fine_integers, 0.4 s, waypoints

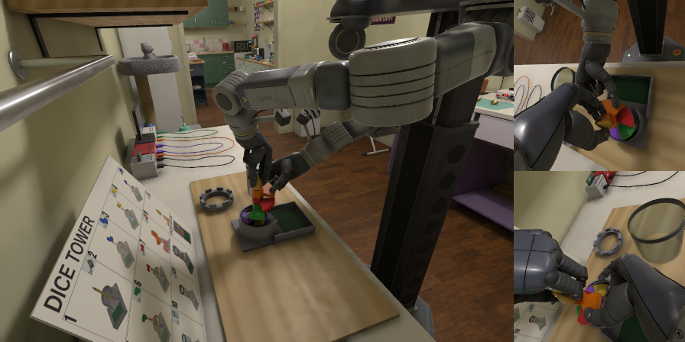R 422 -25 128, 78 47 -42, 33 -87 -36, 35, tips 16 12 124, 15 81 126, 6 43 74, -10 40 66, -21 39 59. L 450 -3 169, 20 17 -96, 71 65 26, 19, tips 14 -28 124, 23 -63 125, 6 -61 126, -10 -42 56, -22 -41 51. Base. Camera 628 560 502, -27 -85 -46, -95 32 -4
42158,-2508,12844,-22926,-1577,-13076,3533,1638,1196,12422,1469,8116,12585,640,4342,7406,-972,4009,6570,-2142,3879,5939,45022,-332,16928,12076,27504,3624,1902,1417,-2805,12411,2328,-6275,12524,580,-6140,12560,-975,-4222,5615,-2167,-4143,5119,0,0,0

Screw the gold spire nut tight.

42185,-2696,12024,-23186,-1648,-13026,2027,209,2469,12234,1466,8113,12587,641,4343,7416,-974,4014,6561,-2116,3893,5854,44925,-13,16753,22300,19042,2527,423,1510,-4304,11969,2326,-5654,12320,564,-5080,12112,-1029,-4281,5549,-2131,-4144,5120,10,7,0
